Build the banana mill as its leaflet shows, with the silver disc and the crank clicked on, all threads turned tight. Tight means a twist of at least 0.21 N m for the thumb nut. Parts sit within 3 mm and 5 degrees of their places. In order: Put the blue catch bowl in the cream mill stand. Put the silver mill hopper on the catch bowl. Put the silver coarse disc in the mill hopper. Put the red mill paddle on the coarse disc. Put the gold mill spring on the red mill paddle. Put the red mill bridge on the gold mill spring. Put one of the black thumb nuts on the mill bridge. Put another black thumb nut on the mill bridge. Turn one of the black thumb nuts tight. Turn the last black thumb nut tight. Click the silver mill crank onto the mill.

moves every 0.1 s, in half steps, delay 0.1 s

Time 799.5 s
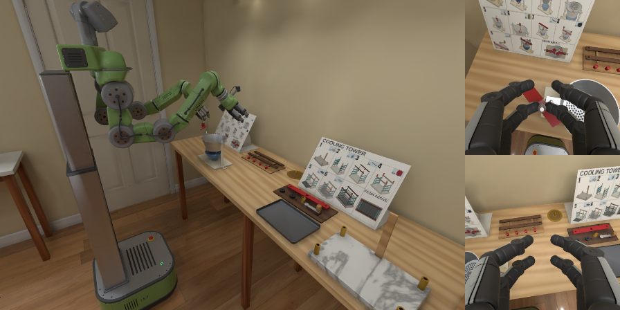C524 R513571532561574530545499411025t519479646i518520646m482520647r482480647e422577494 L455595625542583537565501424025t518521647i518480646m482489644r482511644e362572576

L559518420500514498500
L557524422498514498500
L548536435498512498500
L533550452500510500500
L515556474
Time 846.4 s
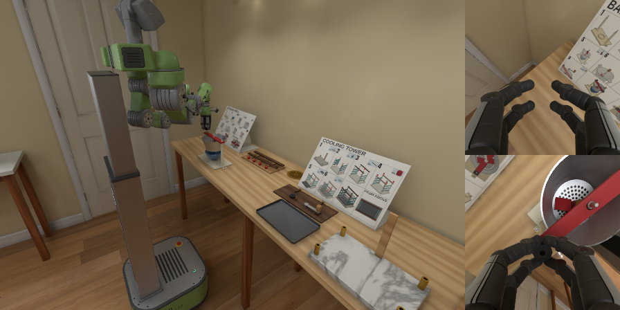C524 R457612621500600500488500401000t519492646i518509646m482509646r482493646e448557544 L429599680515576564597500478024t518520647i518480646m482480646r482520647e395587575

Ri500500501r500499500
R497502497t499501501m500501500
R495504495t499501500r500501500
R495506495
R497508497t500499500r500500501
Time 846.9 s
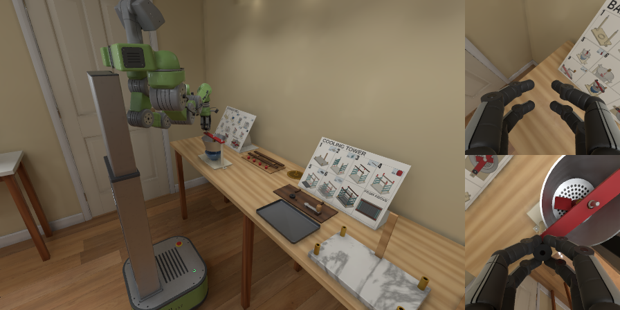C524 R456613621500600500488500401001t519492646i518509646m482509646r482492646e447557544 L429600680515576564597500478024t518520647i518480646m482480646r482520647e395587575

R499508496r500499500
R499508496
R499508496
R499510496
R499504496
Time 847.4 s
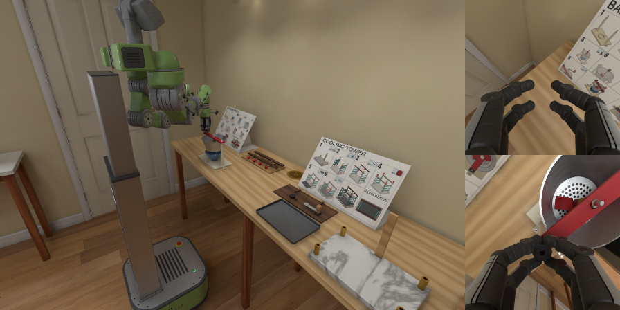C524 R456616621500600500488500401001t519492646i518509646m482510646r482491646e447559544 L429599680515576564597500478024t518520647i518480646m482480646r482520647e395587575

hold
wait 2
R497498497t499497500i500503500m500502500r500498500
Rt499492500i500507500m500507500r500493500
R497492497t499489501i500511501m500510501r500489501
R499472496t500489501i500510501m500510501r500490501
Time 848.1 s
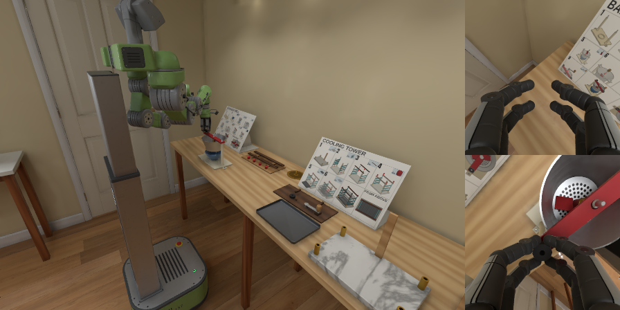C524 R456616621500600500488500401005t519489646i518511646m482511646r482489646e447559544 L429600680515576564597500478024t518520647i518480646m482480646r482520647e395587575

R503450493500498500500t500493500i500507500m500506500
R519446475500496500500t500498500i500503500
R537454453500494500500m500501500
R555480431498492500500t500501500
R569502420498490500500
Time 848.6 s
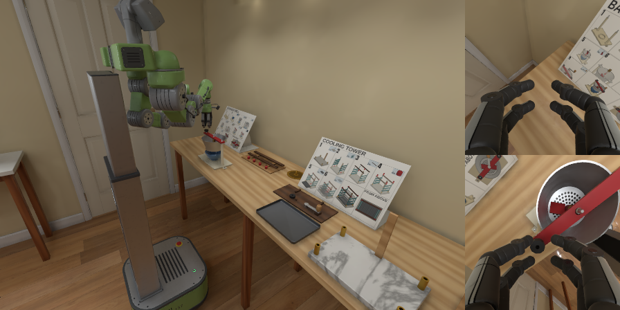C524 R460606617500600501490501400025t518479647i518520647m482520646r482480647e449557540 L429600680515576564597500478024t518520647i518480646m482480646r482520647e395587575

R574514415498488500500
R574514413498488500500
R572514413498488500500
R572514415498488498500
R572514415498488498500
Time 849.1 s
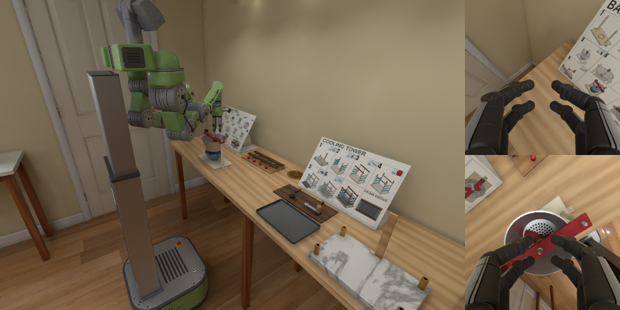C524 R479608595499600501501501400025t518480647i518521647m482521647r482479647e456564523 L429599680515576564597500478024t518520647i518480646m482480646r482520647e395587575

R574512415498488500500
R574514415498488500500
R574514415498490498500
R572516415498490498500
R570516416500488500500
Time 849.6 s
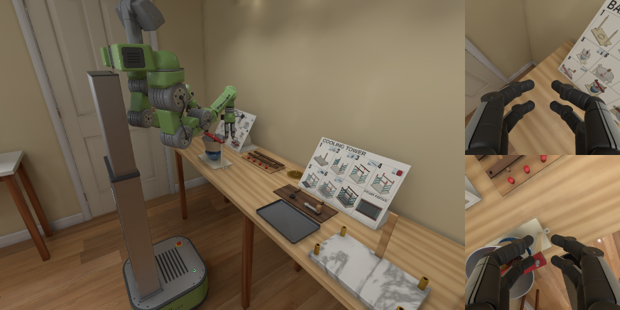C524 R499612573500600500511500401025t518480647i518521647m482521647r482479647e462568508 L429599680515576564597500478024t518520647i518480646m482480646r482520647e395587575

R570518416500488500500
R570520418498488498500
R570522418498488498500
R570522418500490498500
R570522418500490500500
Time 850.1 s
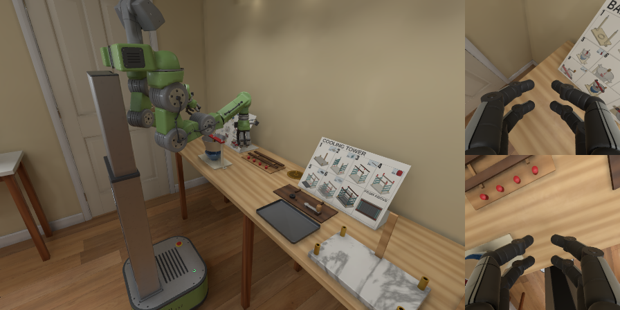C524 R518617551500600500523500403025t518480647i518521647m482521647r482479647e466570496 L429599680515576564597500478024t518520647i518480646m482480646r482520647e395587575

R570524418500488500500
R568526418498488498500
R567528420498490498500
R569528420500490498500
R569528420500488498500
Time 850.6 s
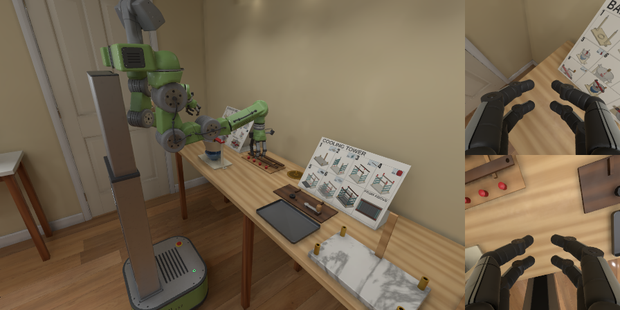C524 R538624530499600500532500405025t518480647i518521647m482521647r482479647e473572489 L429599680515576564597500478024t518520647i518480646m482480646r482520647e395587575

R567528420500490498500
R567528420500490498500
R569528420500488498500
R569528420500488498500
R569528420500490498500
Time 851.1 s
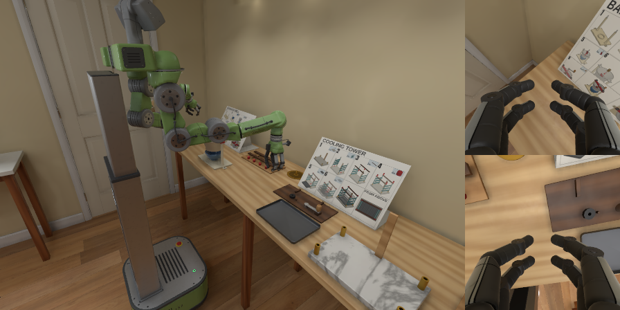C524 R557632508500600500542500409025t518480647i518521647m482521647r482479647e484573483 L429599680515576564597500478024t518520647i518480646m482480646r482520647e395587575

R567528422500490498500
R564532425500490498500
R559536432500490498500
R536544458
R513546483
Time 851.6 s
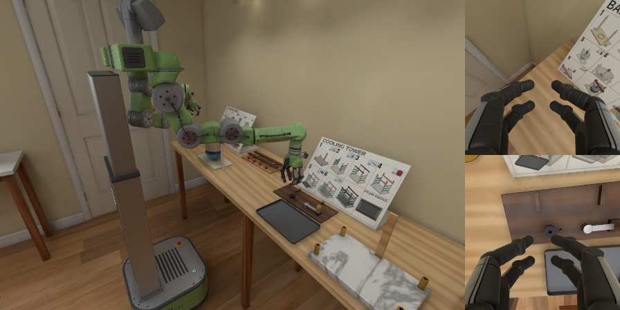C524 R575642488499600500551500414025t518480647i518521647m482521647r482479647e499571477 L429599679515576564597500478024t518520647i518480646m482480646r482520647e395587575

R500536498
R498518502
hold
R498500500
hold
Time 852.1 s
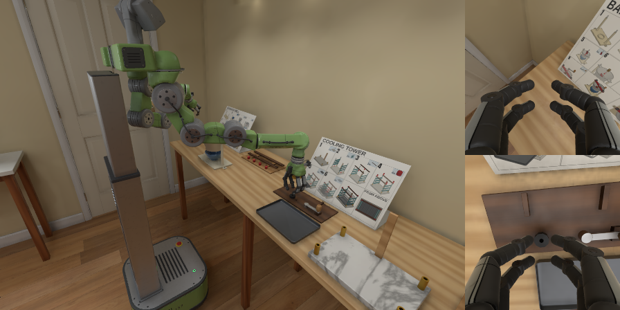C524 R577650486500600499551500414025t518480647i518521647m482521647r482479647e502574476 L429599679515576564597500478024t518520647i518480646m482480646r482520647e395587575

hold
R498498498500498500500
hold
R498508500
R497524503502500500500
R497534503
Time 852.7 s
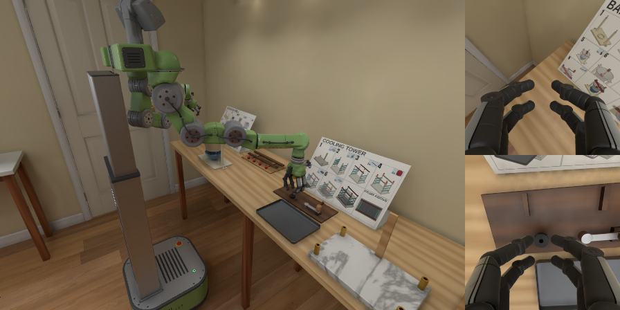C524 R577650486500600499552500415025t518480647i518521647m482521647r482479647e502574476 L429599679515576564597500478024t518520647i518480646m482480646r482520647e395587575

R498534500
R500528500
R498522500
R498514500
hold
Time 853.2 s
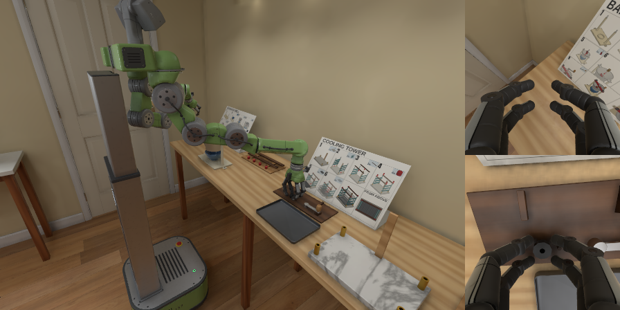C524 R577659486500600500552500415025t518480647i518521647m482521647r482479647e503577476 L429599679515576564597500478024t518520647i518480646m482480646r482520647e395587575

hold
hold
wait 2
R494500501
R495500503
hold
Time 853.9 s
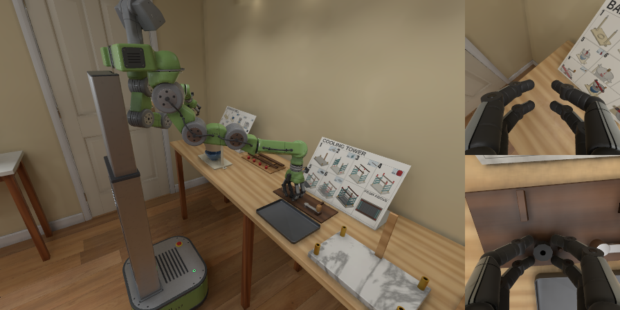C524 R577660487500600500552500415025t518480647i518521647m482521647r482480647e503577476 L429599679515576564597500478024t518520647i518480646m482480646r482520647e395587575

Ri500500499
hold
Rt500502500i500498500m500498500r500502500
Rt500505500i500496500m500495500r500505500
Rt500505500
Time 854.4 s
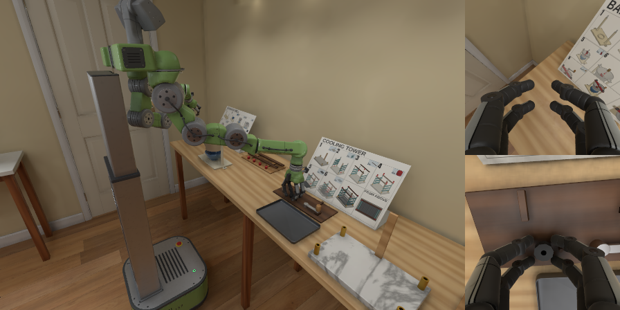C524 R577660487500600500552500415023t518481647i518520646m482520647r482480647e503577477 L429599679515576564597500478024t518520647i518480646m482480646r482520647e395587575

Rt500505500i500495500m500495500r500505500
Rt500505500i500496500m500495500r500505500
Rt500505500i500496500m500495500r500505500
Ri500495500m500495500r500505500
Rt500501500i500498500m500499500r500501500
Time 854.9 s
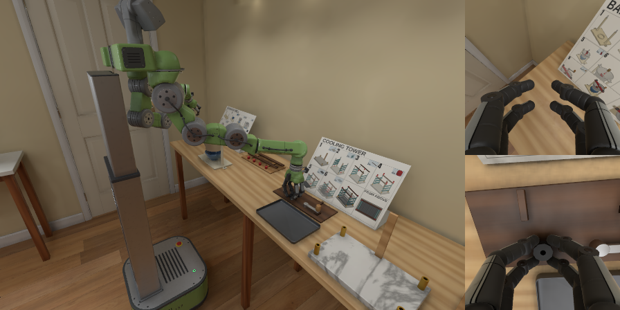C524 R577660487500600500552500415009t518489647i518514646m482513647r482488647e503577477 L429599679515576564597500478024t518520647i518480646m482480646r482520647e395587575

Rt500510496i500486495m500486494r500514494
Rt500520490i500473486m500473485r500527485
Rt500520489i500473484m500473484r500527484
Rt500510495i500485493m500485493r500515493
Rt499500500i500498500m500498501r500503500
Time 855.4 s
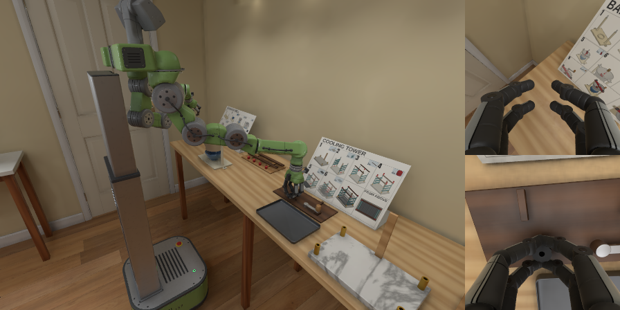C524 R577660487500600500552500415000t520497644i518504643m482502642r482497643e503577476 L429599679515576564597500478024t518520647i518480646m482480646r482520647e395587575

Rt498498501i500501501m500503502r500499501
Rt498497501i500501501m500503502r500499501
Rt499497501i500502501m500503501r500499500
R498490498i500502501m500502501e502498500 L498492500e500486500
R498476498i500502501r500499501e502484500 L498478500e500472500
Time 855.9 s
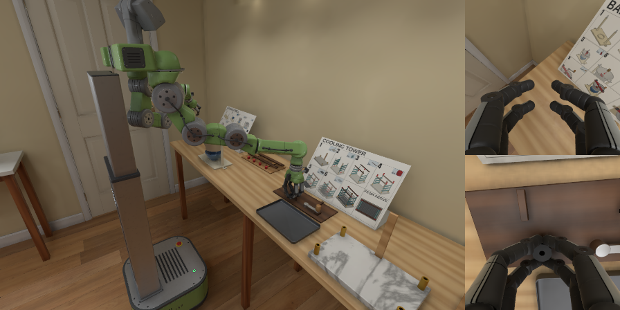C524 R577660487500600500552500415000t519493645i518508646m482507645r482493645e503577476 L429599679515576564597500478024t518520647i518480646m482480646r482520647e395587575

R498460498e502468500 L498460498e500464502
R496452499t499499500m500501500e500462500 L498452498e503460503
R496454499t499499501m500501501e502460502 L498454498e503458503
R498458500e504458501 L498460498e500460502
R498460500i500502500r500499500e504458501 L498460498e500460502
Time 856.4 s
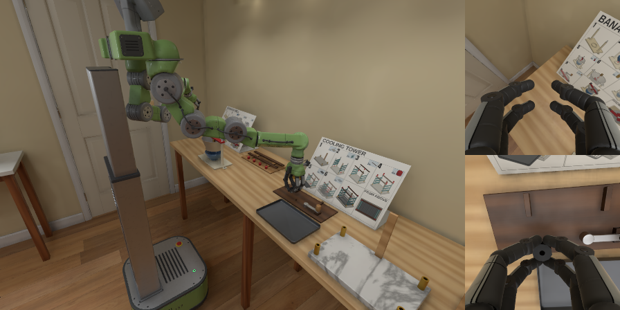C524 R577649487500600500552500415000t519492646i518508646m482508646r482492646e502570476 L429588679515575564597500478024t518520647i518480646m482480646r482520647e395578576

R498460500m500501500e504458501 L498460500e500460502
R498466498i500501500e504460501 L498466500e500462500
R498478498e506470501 L498482498e500474498
hold
hold
